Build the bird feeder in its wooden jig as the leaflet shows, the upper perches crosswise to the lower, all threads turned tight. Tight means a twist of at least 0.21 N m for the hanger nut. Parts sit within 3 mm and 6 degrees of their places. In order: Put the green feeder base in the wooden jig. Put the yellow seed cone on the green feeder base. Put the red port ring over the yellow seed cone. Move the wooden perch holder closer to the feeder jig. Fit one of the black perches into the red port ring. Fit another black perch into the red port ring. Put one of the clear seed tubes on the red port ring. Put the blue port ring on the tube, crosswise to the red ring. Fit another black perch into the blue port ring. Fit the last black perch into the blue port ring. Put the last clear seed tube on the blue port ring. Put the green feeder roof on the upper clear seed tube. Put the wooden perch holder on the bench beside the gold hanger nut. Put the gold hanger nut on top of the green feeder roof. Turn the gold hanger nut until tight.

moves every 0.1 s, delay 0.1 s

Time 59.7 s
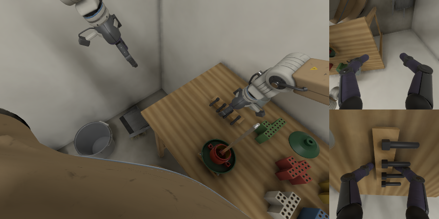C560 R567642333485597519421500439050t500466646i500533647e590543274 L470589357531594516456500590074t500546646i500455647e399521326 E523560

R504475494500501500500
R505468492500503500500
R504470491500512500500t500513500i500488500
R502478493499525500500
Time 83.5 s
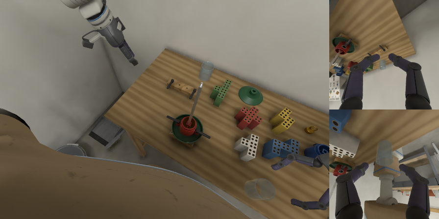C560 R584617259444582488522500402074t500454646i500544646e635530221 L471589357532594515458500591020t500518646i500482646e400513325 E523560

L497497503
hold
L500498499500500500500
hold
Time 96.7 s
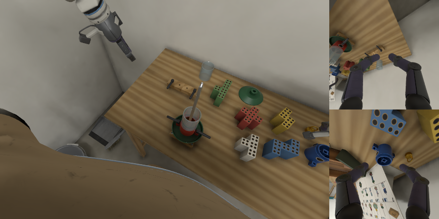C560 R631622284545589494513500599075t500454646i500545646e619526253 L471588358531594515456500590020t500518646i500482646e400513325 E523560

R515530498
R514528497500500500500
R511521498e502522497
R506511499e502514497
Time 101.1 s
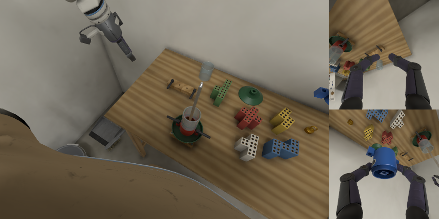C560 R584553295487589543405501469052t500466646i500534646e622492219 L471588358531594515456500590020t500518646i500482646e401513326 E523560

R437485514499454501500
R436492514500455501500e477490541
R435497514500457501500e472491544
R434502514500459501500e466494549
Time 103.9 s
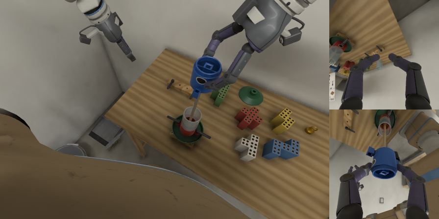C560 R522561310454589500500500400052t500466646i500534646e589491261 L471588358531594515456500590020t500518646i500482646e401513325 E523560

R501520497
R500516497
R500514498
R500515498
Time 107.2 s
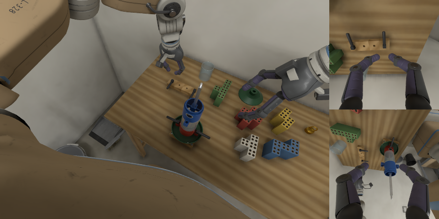C560 R559582305462590520453499412074t500455646i500545646e617501244 L508619368508599514414500551020t500518646i500482646e458528333 E523560

R563505488497536496500e522504467
R561507489497534497500e517504471
R561508490497532498500e515506473
R560508490497528498500
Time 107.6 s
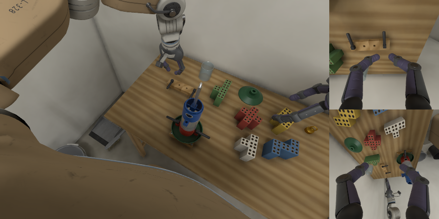C560 R585585301478592531417499445074t500455646i500545646e625504230 L508619368508599514414500551020t500518646i500482646e458528333 E523560

R555507490497523498500
R541504493499515498500e509514488
R526502496499508498500
R511500498499503499500
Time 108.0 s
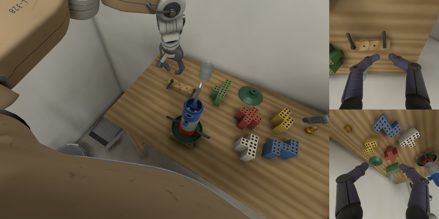C560 R606588297489594533405499470074t500455646i500545646e629509223 L508619368508599514414500551020t500518646i500482646e458528333 E523560

hold
hold
hold
hold
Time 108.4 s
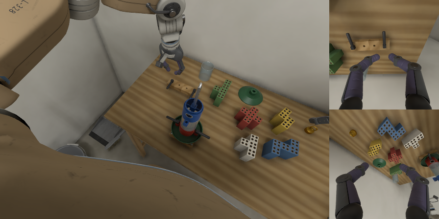C560 R608589297490594533404499472074t500455646i500545646e630509223 L508619368508599514414500551020t500518646i500482646e458528333 E523560

hold
hold
R496498500
hold
hold
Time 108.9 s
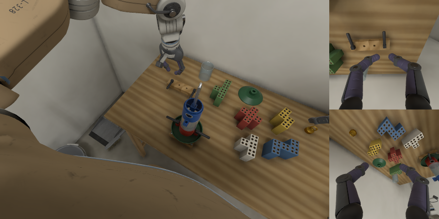C560 R607588297490594533404499472074t500455646i500545646e629508223 L508619368508599514414500551020t500518646i500482646e458528333 E523560

hold
L499508500
L499518501
L499529503500499500500
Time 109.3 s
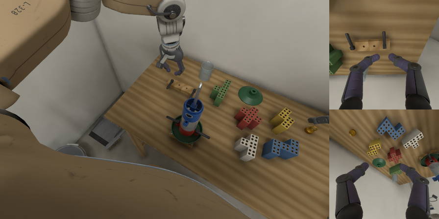C560 R607589297490594533404499472074t500455646i500545646e629509223 L508623368508599514414500551020t500518646i500482646e460531333 E523560

L500534504
L500532503
L500524501
L499512500
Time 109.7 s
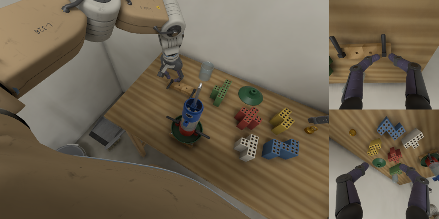C560 R607589297490594533404499472074t500455646i500545646e629509223 L509636370508599513414500550020t500518646i500482646e464541330 E523560

hold
hold
Lt500496501i500504501
hold
Lt500496500i500504500
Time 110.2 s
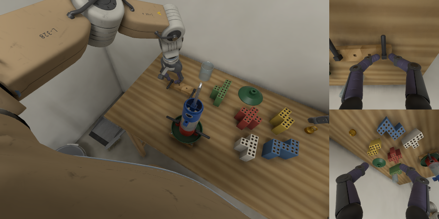C560 R607588297490594533404499472074t500455646i500545646e629509223 L509637370508599514414500550017t500517646i500483647e464541330 E523560

Lt500501500i500506500
L499500498i500506500
hold
Li500506500
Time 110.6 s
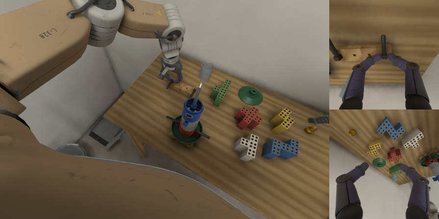C560 R607589297490594533404499472074t500455646i500545646e629509223 L509636370508599514414500550013t500518647i500488647e465541330 E523560

Lt500494498i500506497
Lt500492497i500508496
Lt500491497i500508496
Li500510496
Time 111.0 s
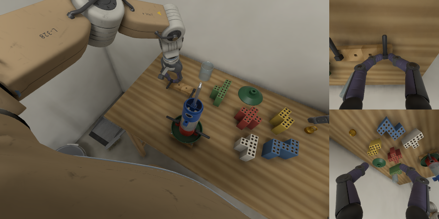C560 R607589297490594533404499472074t500455646i500545646e629508223 L509637370508599514414500550008t500515646i500491646e465542330 E523560

Lt500493498i500512495
Lt500492498i500513495
L498498499t500491497i500514494
L498492499t500490496i500515493
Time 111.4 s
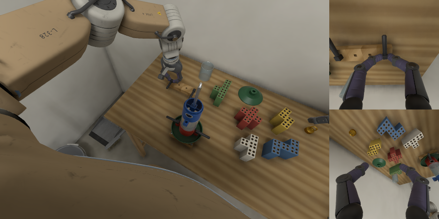C560 R607589297490594533404499472074t500455646i500545646e629509223 L509637370508599514414500550007t500515646i500491646e465541330 E523560

L498484499i500516492
L495476497t500492497i500513494
L491471494t500494498i500510496
L482471487499500500500
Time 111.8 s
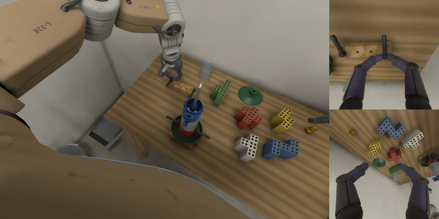C560 R607589297490594533404499472074t500455646i500545646e629509223 L508630370508599514414500551007t500514646i500491646e460535333 E523560

L473471479t500493497i500511495
L468468467t500491497i500514494e458473508
L469465457499500501500t500490496i500516493e461472504
L476465450498500501500t500488495i500518491e471474500
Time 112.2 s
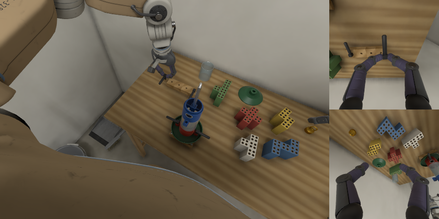C560 R607588297490594533404499472074t500455646i500545646e630509223 L498618360508599514414500551007t500514646i500491646e443524336 E523560

L483466446t500487494i500520490e482475497
L491468443498500501500t500485494i500522489e495471494
L498471440e507469492
L506473438498500501500t500486494e521466488
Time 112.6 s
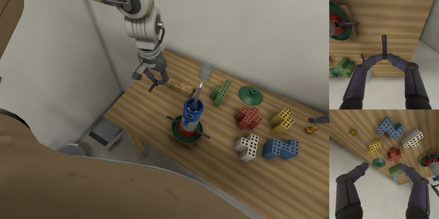C560 R608588297490594533404499472074t500455646i500545646e630508223 L492604338508599513414500551006t500514646i500491646e439512334 E523560

L514476439497500501500e532470486
L523479441
L531482445498500501500
L538487453498500501500
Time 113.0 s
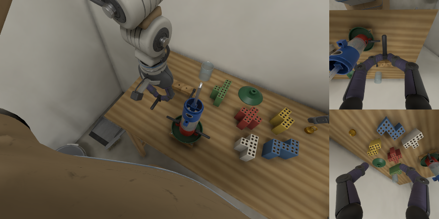C560 R608589297490594533404499472074t500455646i500545646e630509224 L499595315507599512414500551006t500514646i500491646e454502328 E523560

L542491462t500488495i500519491
L534496477t500493497i500512495
L523498487499500500500t500494498i500510496
L511499495t500493497i500511495
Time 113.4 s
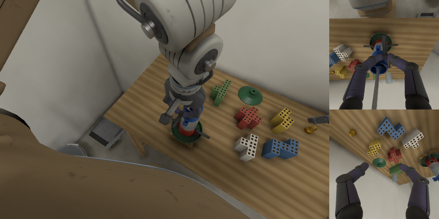C560 R607589297490594533404499472074t500455646i500545646e629509224 L514593302506599510414500550007t500514646i500491646e469501321 E523560

Lt500493498i500510496
hold
hold
Lt500493497
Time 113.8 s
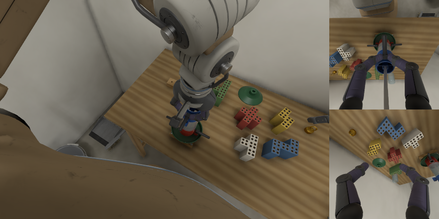C560 R607589297490594533404499472074t500455646i500545646e629508224 L516593301506599510414500550007t500515646i500491647e470502320 E523560

hold
hold
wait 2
L498499500
hold
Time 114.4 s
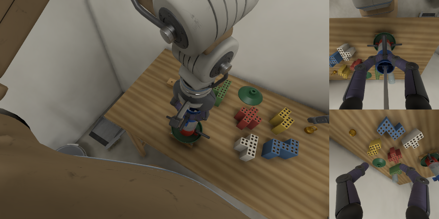C560 R607589297490594533404499472074t500455646i500545646e629509224 L516593301506599510414500551007t500515646i500491647e470502320 E523560

hold
L498499499
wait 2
L498505499500503501500
L498511499500505502500
L498514499e505507500
L499512499
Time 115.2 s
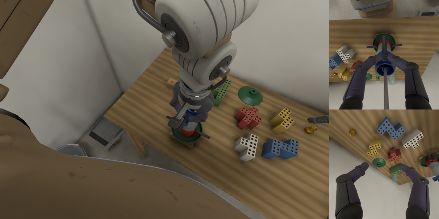C560 R607589297490594533404499472074t500455646i500545646e629509224 L515596301504599509416498554007t500515646i500491647e472504320 E523560

L499510499
L499508499
L499505499500499500500
L499501499500498500500
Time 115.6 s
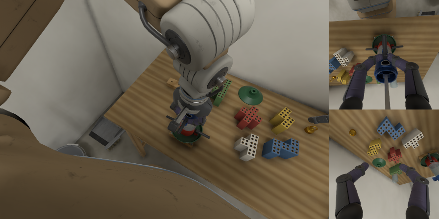C560 R607588297490594533404499472074t500455646i500545646e629508224 L516600301504599510416498554007t500514646i500491647e473505320 E523560

L499500499500498500500t500492497i500513494
L499500499500498499500t500490496i500515493
L499500499500498499500t500489496i500517492
Lt500487495i500519491
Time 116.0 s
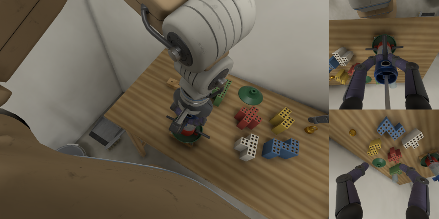C560 R607588297490594533404499472074t500455646i500545646e629508224 L516600301504599510414499552007t500514646i500491646e473506320 E523560

Lt500486494i500521489
Lt500485494
R498499500500501500500t500506500i500494500 Lt500489495i500517492
R493503503500503500500t500512500i500488500 Lt500496499i500506498
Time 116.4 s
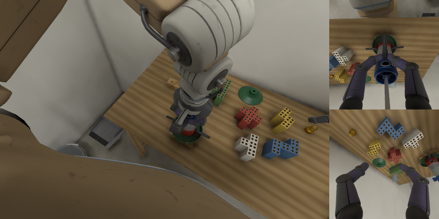C560 R607588297490594533404499472072t500456646i500544646e629508224 L516600301504599510414499551006t500514646i500491646e473506320 E523560

R487508507499507499500t500512500i500488500 Lt500501500i500499500
R478517514498516499500t500512500i500488500 Lt500503500i500497500
R469525521496526499500t500512500i500488500 Lt500505500i500495500
R462531526495536500500t500512500i500488500 Lt500506500i500491500
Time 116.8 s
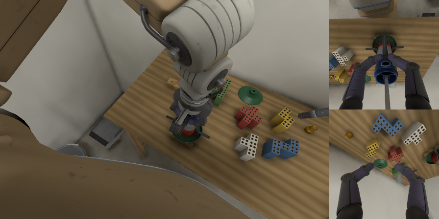C560 R600595303498595531400500494042t500471646i500530647e624509237 L516600301504599510414499551013t500518646i500488646e473506320 E523560

R459533527494542501500t500504500 L498498500t500503500
R458534528494546502500t500507498i500490498e448518567 L498491499t500499500i500495500
R459535528494546503500t500504500i500496500 L498482497t500498500
R461532526495540503500t500507498i500491497 L496470498
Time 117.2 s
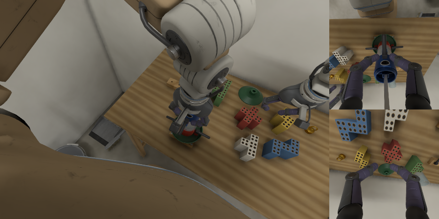C560 R584610315511598518415500553022t500480645i500519646e605516264 L516597300505599510414499551022t500519646i500481646e473504319 E523560

R465529522497533503500t500514495i500480492 L494462500500501500500e484475496
R474521516498522502500t500503499i500495499 L487460509501504500500e472466495
R483513511500513501500t500495502i500506503 L480461520502507499500e461467498
R492505504i500512505 L471469531503510498500e451478506
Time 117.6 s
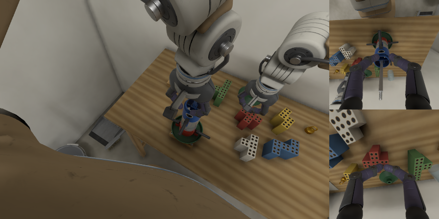C560 R573620322513599510438500579008t500486644i500511644e589526275 L511582304506599511417499556021t500519646i500481646e462491318 E523560

R498500501501501500500t500495502 L466477539504512497500
L462489545505514496500
L460499548505515496500
R500499499 L459508549505516496500
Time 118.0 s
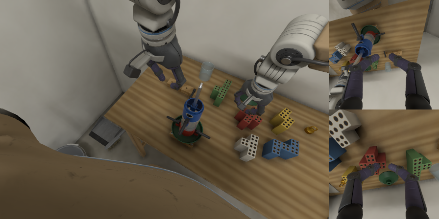C560 R573621323513599510439500579021t500481646i500518646e589527275 L497577323515598515429500571021t500519646i500481646e437491324 E523560

L460513548505516495500
L460517548505516495500
L461519548505515495500
L464518545504512496500
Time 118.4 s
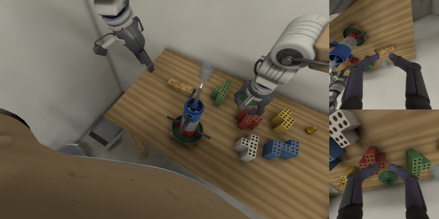C560 R573621323513599510439500579021t500481646i500518646e590527275 L482583343525595515446501584021t500519646i500481646e412504327 E523560

L467515541503510497500
L475509531502507498500
L485504520502504499500
L493500509
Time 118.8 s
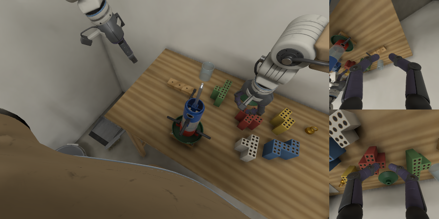C560 R573621322513599510439500579021t500481646i500518646e590527275 L471588357531594514456501590021t500519646i500481646e401512325 E523560

hold
hold
hold
hold
hold
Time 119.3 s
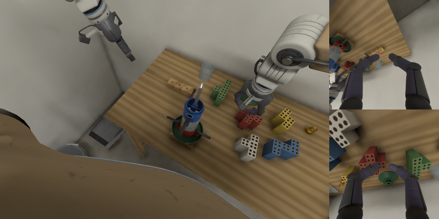C560 R573621323513599510439500579021t500481646i500518646e590527275 L470588358531594515456500590021t500519646i500481646e401512325 E523560

R501499498 L502498498
R502499497 L503498497
L503498497
hold
hold
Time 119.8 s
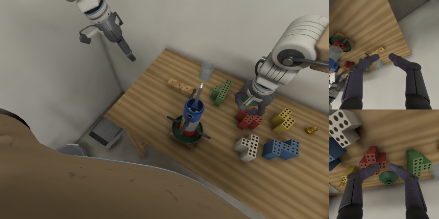C560 R574621322513599510439500579021t500481646i500518646e590527275 L471588358531594515456500590021t500519646i500481646e401512325 E523560

hold
B501500504
B503501516
R501499499 B505503532
B508505549
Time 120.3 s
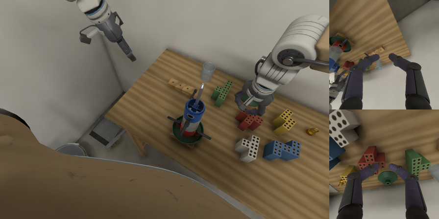C560 R574621322513599510439500579021t500481646i500518646e589527277 L471588358530594515456500590021t500519646i500481646e399512324 E523560

B510506561
B511507569
B511507572
B511506567
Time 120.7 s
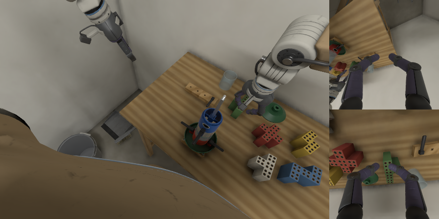C560 R574621322513599510439500579021t500481646i500518646e589527277 L471588358531594515456500590021t500519646i500481646e399512323 E523560

B510505559
B508505546
B505503530
hold
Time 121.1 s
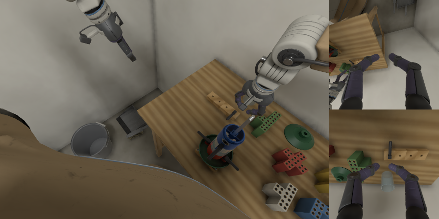C560 R574621322513599510439500579021t500481646i500518646e590527275 L471588358531594515456500590021t500519646i500481646e401512324 E523560

hold
hold
hold
hold
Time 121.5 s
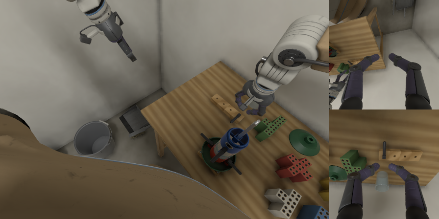C560 R574621322513599510439500579021t500481646i500518646e590527275 L471588358531594515456500590021t500519646i500481646e401512325 E523560

R501506499
R503515500
R505526500
R505530501
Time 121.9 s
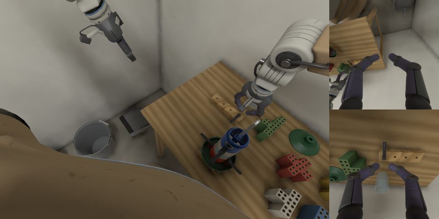C560 R575625323513599510439500579021t500481646i500518646e590531275 L471588358531594515456500590021t500519646i500481646e401512325 E523560

R504528501
R503521500
R502510499
hold
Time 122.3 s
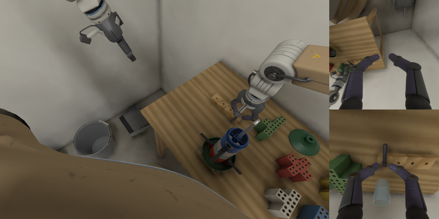C560 R576636323513599510439500579021t500481646i500518646e588538275 L471588358531594515456500590021t500519646i500481646e401512325 E523560

R501499499500500500500 L501498498
Rt500505500i500496500
hold
Rt500505500i500496500
